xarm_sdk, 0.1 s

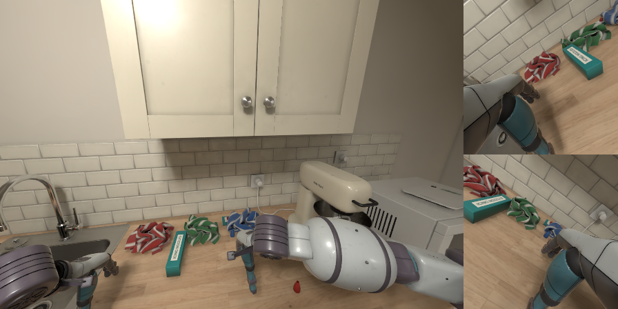R 608 -155 985, 0 0 -100, 100 0 0, 119, tips 21 -14 152, 30 130 154, 6 130 155. L 611 291 982, 0 0 -100, -100 0 0, 119, tips 22 14 152, 30 -130 154, 6 -130 154. Base. Head -12 15. Camera 205 -19 1496, 95 -20 -26, -21 -98 0
right.set_servo_cartesian([607.9, -155.5, 985.0, 179.8, 0.0, 89.9])
right.set_gripper_position(850)
right.move_thumb(21.3, -13.6, 151.9)
right.move_index(30.0, 129.6, 153.6)
right.move_middle(5.7, 130.3, 154.5)
left.set_servo_cartesian([611.5, 291.0, 981.8, -180.0, -0.1, -90.0])
left.set_gripper_position(850)
left.move_thumb(21.5, 13.7, 151.9)
left.move_index(29.9, -129.6, 153.6)
left.move_middle(5.8, -130.1, 154.5)
base.move(0.0, 0.0, 0.0)
head.move(-11.9, 14.9)

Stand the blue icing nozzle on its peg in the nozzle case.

right.set_servo_cartesian([596.5, -155.5, 984.9, 180.0, 0.0, 90.0])
left.set_servo_cartesian([611.6, 291.0, 981.7, -180.0, 0.0, -90.0])
base.move(10.0, 0.0, 0.0)
